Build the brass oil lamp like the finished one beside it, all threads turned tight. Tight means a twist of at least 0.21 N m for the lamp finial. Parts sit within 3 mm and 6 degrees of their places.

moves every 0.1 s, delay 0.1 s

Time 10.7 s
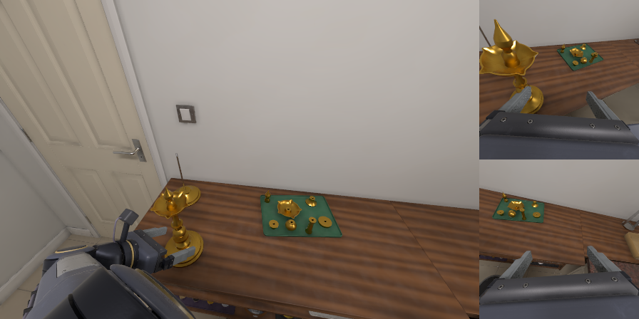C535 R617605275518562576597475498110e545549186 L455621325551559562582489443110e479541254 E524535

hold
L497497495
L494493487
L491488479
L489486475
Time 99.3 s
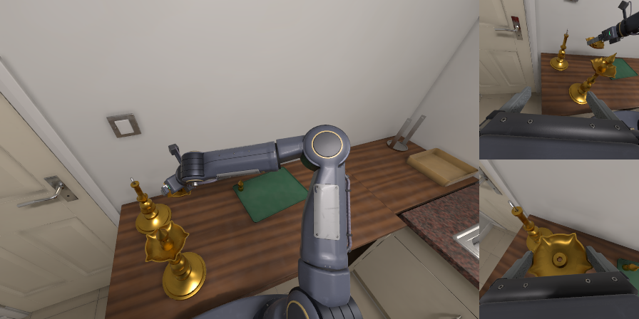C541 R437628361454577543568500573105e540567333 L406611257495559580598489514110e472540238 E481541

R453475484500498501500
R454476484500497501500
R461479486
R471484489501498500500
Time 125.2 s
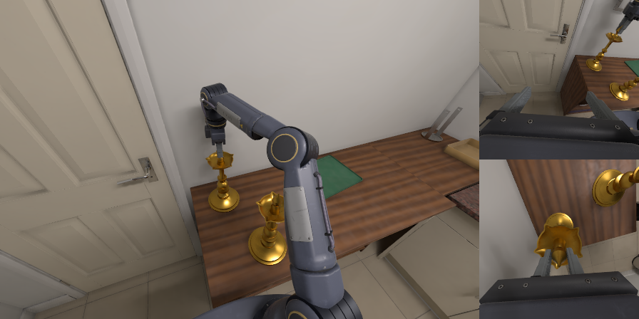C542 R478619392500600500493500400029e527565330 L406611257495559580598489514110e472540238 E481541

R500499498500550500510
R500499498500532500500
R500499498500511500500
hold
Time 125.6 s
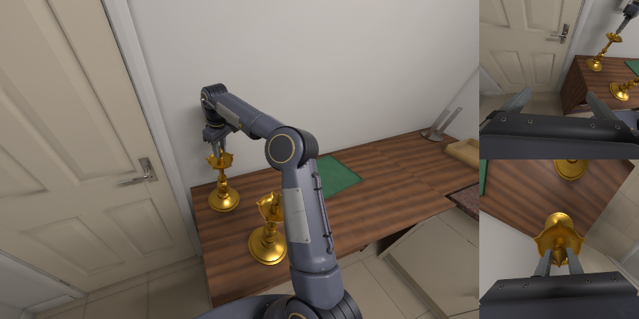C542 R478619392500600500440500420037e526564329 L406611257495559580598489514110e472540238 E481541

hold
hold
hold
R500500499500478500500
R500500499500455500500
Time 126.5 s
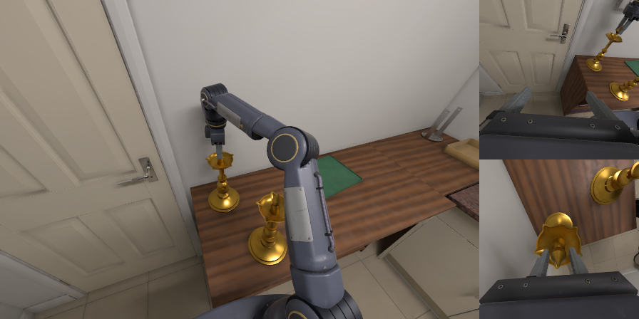C541 R478619392500600500529500404039e528566331 L406611257495559580598489514110e472540238 E481541

R500499499500445500500
R501500499500445500500
R500500499500445500500
R500499499500444500500
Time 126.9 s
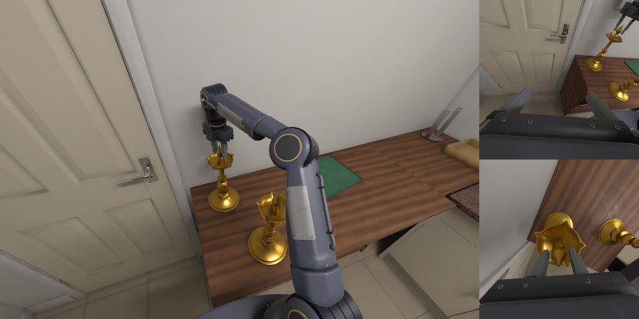C541 R478619392500600500584499446039e529568333 L406611257495559580598489514110e472540238 E481541

R500499499500445501500
R501499499500445501500
R501499499500446500500
R500499499501445500500
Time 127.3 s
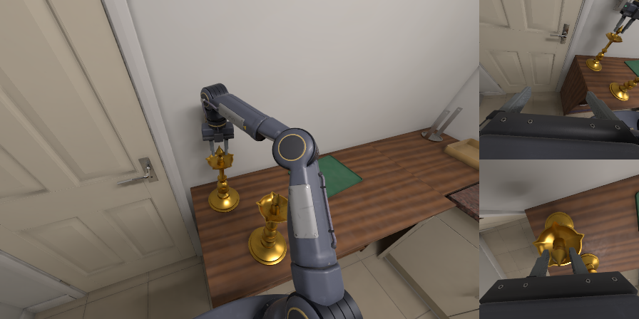C541 R478619392500600500597500525039e531570334 L406611257495559580598489514110e472540238 E481541

R500499499500445500500
R500499499500446500500
R500500499500445500500
R501500498500444500500
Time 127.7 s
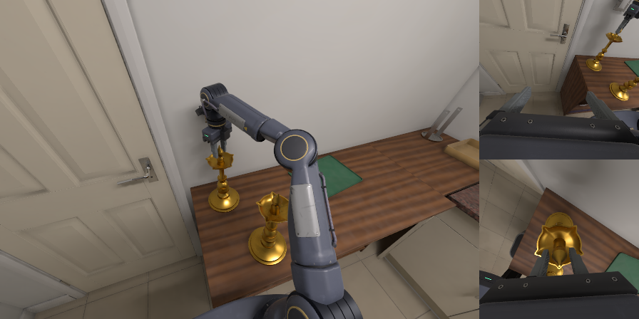C541 R478619392500600500549500587039e532572336 L406611257495559580598489514110e472540238 E481541

R501499499500445500500
R500499499500445500500e500502501
R500499499500446500500
R500499499500445500500
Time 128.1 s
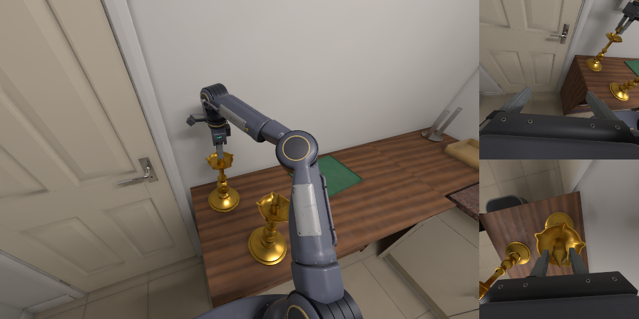C541 R478619392500600500461500592039e533574337 L406611257495559580598489514110e472540238 E481541

R501500499500444500500
R501500499500445500500
R500499499500445500500
R500499499500449500500
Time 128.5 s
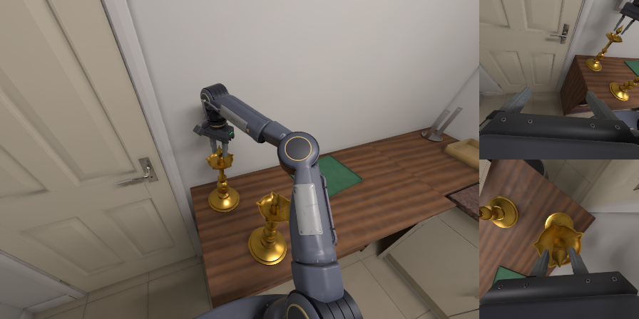C541 R478619392500600500406500533039e534576339 L406611257495559580598489514110e472540238 E481541

R500499499500468500500
R501499498500488500500
hold
R500499499500500500461
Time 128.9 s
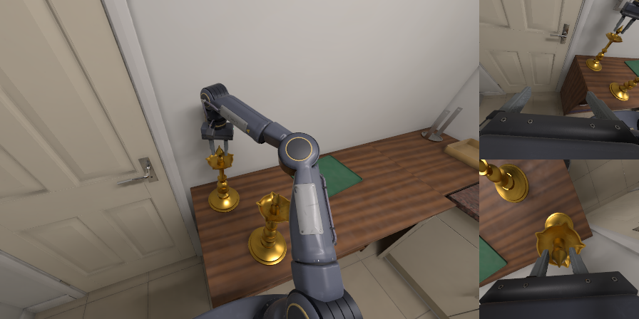C541 R478619391500600500400500505039e534577339 L406611257495559580598489514110e472540238 E481541

hold
hold
hold
hold
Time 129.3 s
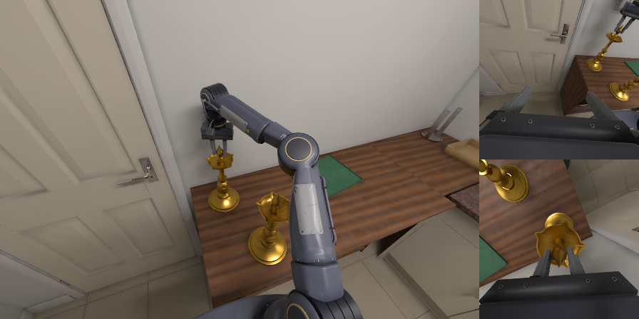C541 R478619392500600500400500505029e534577339 L406611257495559580598489514110e472540238 E481541

hold
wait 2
R500500499500523500500
R500500499500546500500
R501500499500555500500
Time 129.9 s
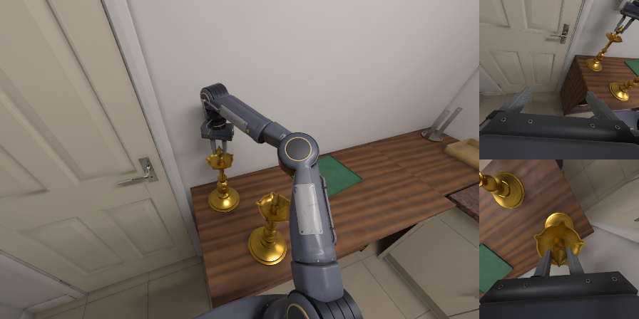C541 R478619392500600500404500527029e534577339 L406611257495559580598489514110e472540238 E481541

R501500499500555500500
R501500499500556500500
R501500498500556500500
R501500498500555500500
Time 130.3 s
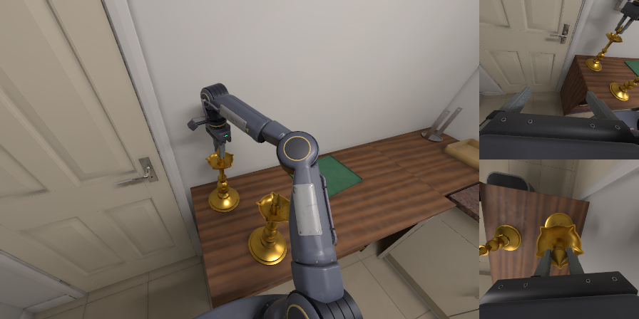C541 R478619392500600500453500589029e533575338 L406611257495559580598489514110e472540238 E481541

R501500498500556500500
R501500498500554500500
R501500498500554500500
R501500498500556500500
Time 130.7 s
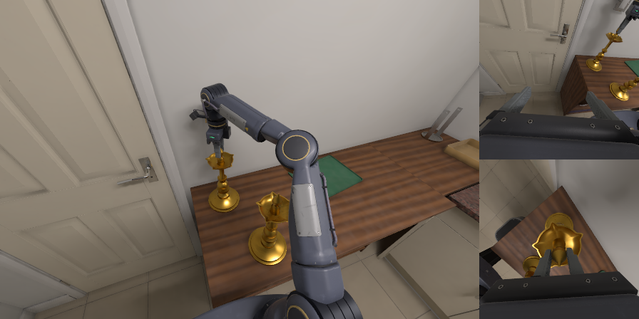C542 R478619392500600500533500595029e533573336 L406611257495559580598489514110e472540238 E481541

R501500498500556500500e495493495
R501500498500556500500
R501500498500555500500
R501500497499555500500
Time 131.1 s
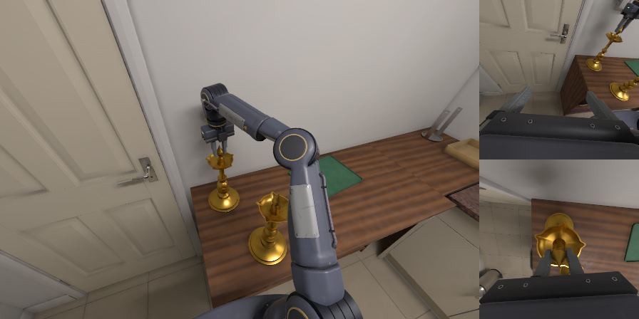C542 R478619392500600501592500540029e531570335 L406611257495559580598489514110e472540238 E481541

R501500497499555500500
R500500497499556500500
R500500497500555500500
R500500497500555500500
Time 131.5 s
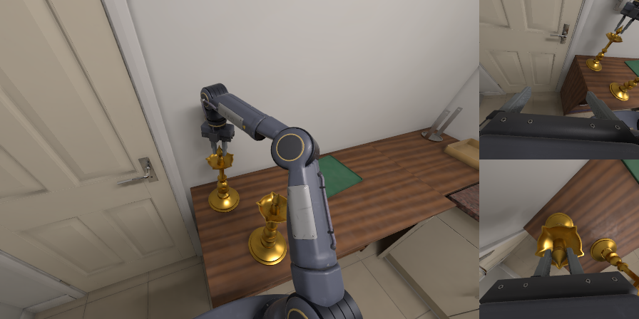C542 R478619392500600501587500452029e530568333 L406611257495559580598489514110e472540238 E481541

R500500497499556500500
R500500498499555501500
R500500498500555500500
R500500498500556500500
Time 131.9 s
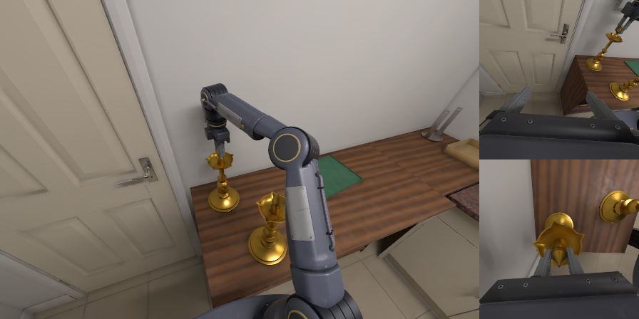C541 R478619392500600500524500403029e528567331 L406611257495559580598489514110e472540238 E481541

R500500498500556500500
R500500498500554500500
R500500498500551500510
R500500498500533500500
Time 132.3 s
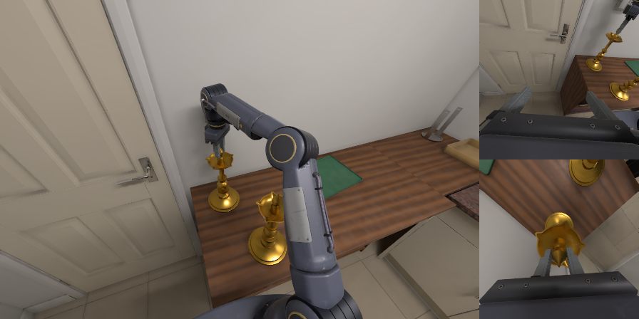C541 R478619392500600500447500415029e526565330 L406611257495559580598489514110e472540238 E481541

R500500498500512500500
hold
hold
hold
R500499499500477500500e499500500
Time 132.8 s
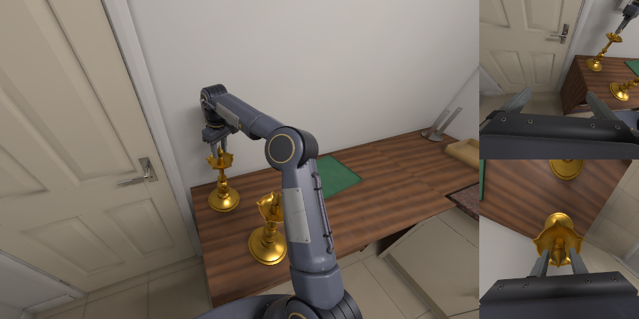C541 R478620392500600500438500421039e526565330 L406611257495559580598489514110e472540238 E481541

R500499499500455500500
R501499499500447500500
R501499499500445500500
R501499499500444500500
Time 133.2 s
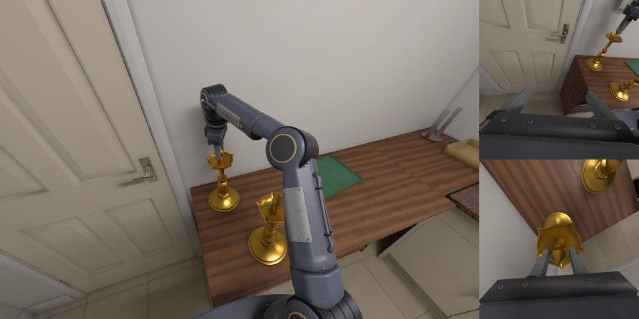C541 R478620391500600500506500400039e527566331 L406611257495559580598489514110e472540238 E481541

R500499499500445500500
R500499499500446500500
R500500499500445500500
R500500499500445500500
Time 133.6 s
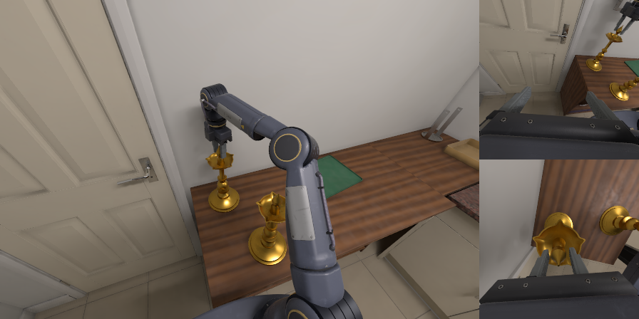C541 R478620392500600500577500436039e529568333 L406611257495559580598489514110e472540238 E481541

R500499499500445500500
R501499499500446501500
R501499499500445501500
R501499499500445500500
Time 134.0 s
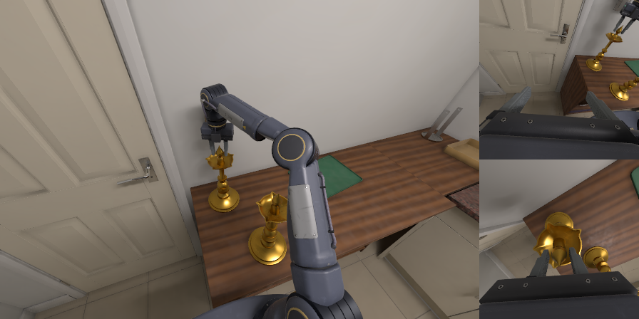C541 R478620392500600500599500512039e531570334 L406611257495559580598489514110e472540238 E481541

R500499499500445500500
R499500499500445500500
R500500499500445500500
R501499499500445500500e502502501
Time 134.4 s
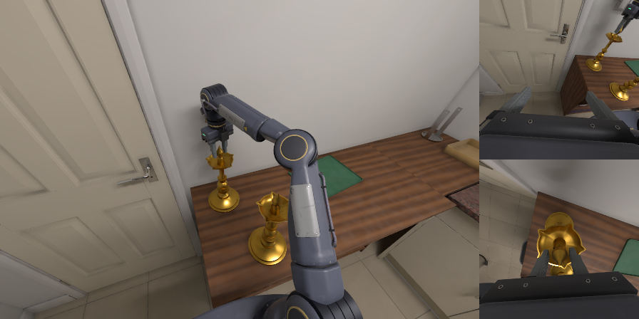C541 R478620392500600500558500581039e532572336 L406611257495559580598489514110e472540238 E481541

R501499499500446500500
R500499499500444500500
R500499499500444500500
R500499499500445501500
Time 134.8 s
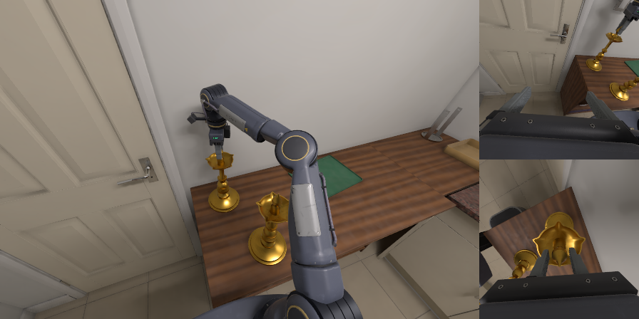C541 R478620392501600500491500600039e532573337 L406611257495559580598489514110e472540238 E481541

R500500498500446501500
R501500499500445500500
R501499499500446500500
R500499499500446500500
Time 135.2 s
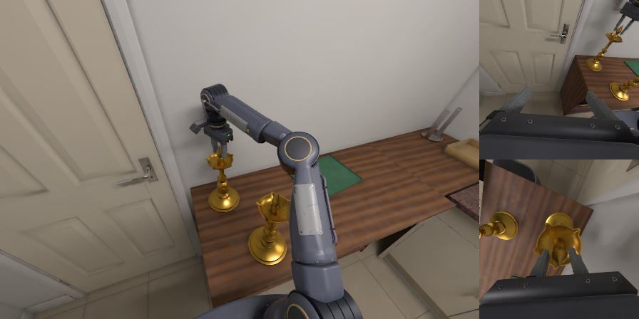C541 R478620392500600500416500554039e534576339 L406611257495559580598489514110e472540238 E481541

R500499499500448500500
R500499499500467500500
hold
hold
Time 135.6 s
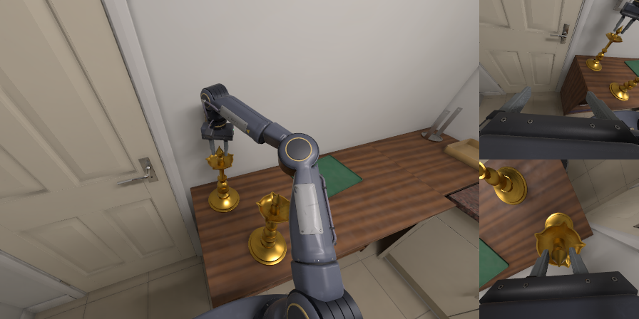C541 R478620392500600500400500507039e534577339 L406611257495559580598489514110e472540238 E481541

R500500498500500500461
hold
hold
hold
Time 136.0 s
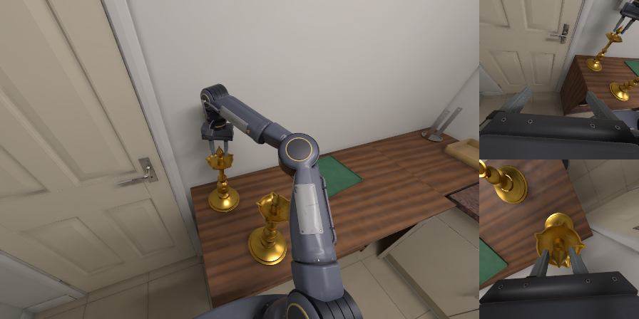C541 R478620392500600500400500507039e534577339 L406611257495559580598489514110e472540238 E481541

hold
hold
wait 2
R501499499500523500500
R501499499500546500500
